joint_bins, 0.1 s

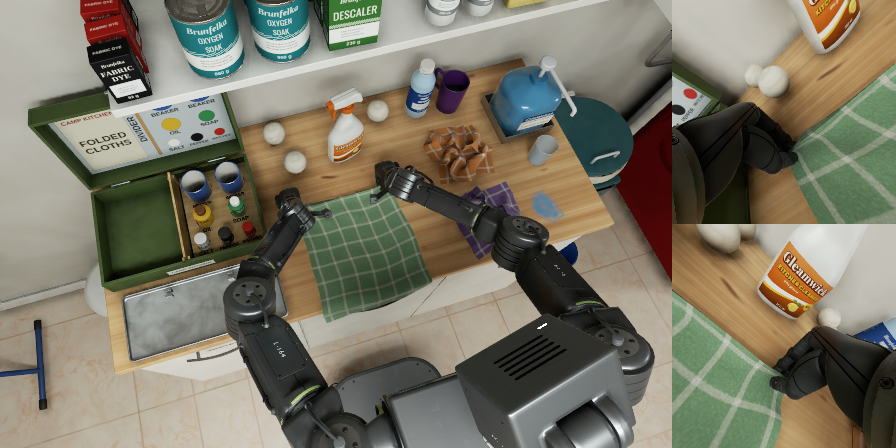R joints 54 13 -73 50 27 -46 53, 656 -94 913, 1 0 -100, 100 0 1, 1, tips 13 25 104, 18 39 104, 4 39 105, -11 39 102, -23 40 92. L joints 67 22 -103 57 41 -36 68, 653 155 914, 2 0 -100, -100 0 -2, 1, tips 12 -26 104, 18 -39 105, 3 -39 105, -11 -38 102, -23 -40 91. Torso joints 901. Base. Camera 141 207 2077, 35 -12 -93, -29 -96 1

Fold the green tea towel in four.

128 128 128 128 128 128 128 0 128 128 128 128 128 128 128 128 128 128 128 128 128 128 128 128 128 128 128 128 128 128 0 128 128 128 128 128 128 128 128 128 128 128 128 128 128 128 128 128 128 128
